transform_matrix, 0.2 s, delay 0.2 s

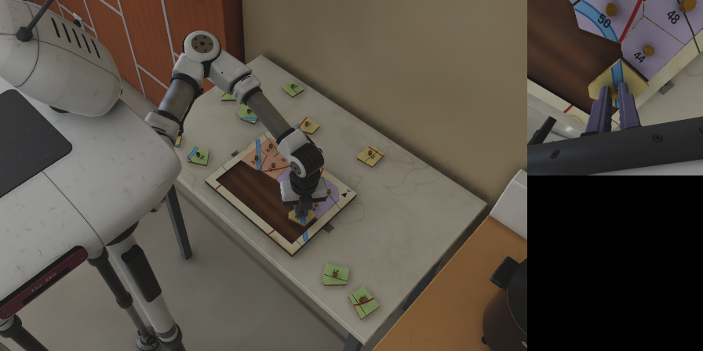R 566 -181 53, 0 0 -100, 79 -61 0, 10. Base. Camera -13 -636 1223, 41 42 -81, 71 -71 -1
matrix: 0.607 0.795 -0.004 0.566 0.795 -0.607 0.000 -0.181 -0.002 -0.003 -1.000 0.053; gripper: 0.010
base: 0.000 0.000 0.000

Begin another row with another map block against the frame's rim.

matrix: 0.593 0.805 -0.004 0.566 0.805 -0.593 0.000 -0.183 -0.002 -0.003 -1.000 0.044; gripper: 0.000
